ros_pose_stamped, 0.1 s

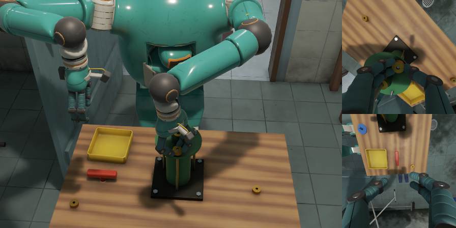R 503 -240 304, 0 0 -100, 99 -11 1, 46, tips 0 -32 146, 12 31 147, -12 31 147. L 558 4 200, -9 13 -99, 55 -82 -16, 15, tips 0 17 144, 12 -16 146, -12 -16 146. Base. Camera 1347 -26 1049, -74 1 -67, 3 100 -1
right_pose: {position: {x: 0.5028, y: -0.2398, z: 0.3040}, orientation: {x: 0.746, y: 0.666, z: 0.000, w: 0.003}}
right_gripper: {position: 0.0460}
right_thumb: {thumb_x: 0.0000, thumb_y: -0.0321, thumb_z: 0.1457}
right_index: {index_x: 0.0115, index_y: 0.0307, index_z: 0.1465}
right_middle: {middle_x: -0.0115, middle_y: 0.0312, middle_z: 0.1468}
left_pose: {position: {x: 0.5579, y: 0.0042, z: 0.2004}, orientation: {x: -0.954, y: -0.290, z: 0.025, w: 0.075}}
left_gripper: {position: 0.0150}
left_thumb: {thumb_x: 0.0000, thumb_y: 0.0165, thumb_z: 0.1442}
left_index: {index_x: 0.0115, index_y: -0.0157, index_z: 0.1456}
left_middle: {middle_x: -0.0115, middle_y: -0.0155, middle_z: 0.1458}
base: {forward: 0.0000, left: 0.0000, turn_left: 0.000}

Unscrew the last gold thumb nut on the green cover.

right_pose: {position: {x: 0.5026, y: -0.2396, z: 0.3043}, orientation: {x: 0.746, y: 0.666, z: 0.000, w: 0.003}}
right_gripper: {position: 0.0462}
right_thumb: {thumb_x: 0.0000, thumb_y: -0.0321, thumb_z: 0.1458}
right_index: {index_x: 0.0115, index_y: 0.0317, index_z: 0.1464}
right_middle: {middle_x: -0.0115, middle_y: 0.0314, middle_z: 0.1469}
left_pose: {position: {x: 0.5595, y: 0.0056, z: 0.2004}, orientation: {x: -0.846, y: -0.528, z: 0.038, w: 0.069}}
left_gripper: {position: 0.0006}
left_thumb: {thumb_x: 0.0000, thumb_y: -0.0095, thumb_z: 0.1312}
left_index: {index_x: 0.0115, index_y: 0.0043, index_z: 0.1366}
left_middle: {middle_x: -0.0115, middle_y: 0.0055, middle_z: 0.1368}
base: {forward: 0.0000, left: -0.0001, turn_left: 0.000}
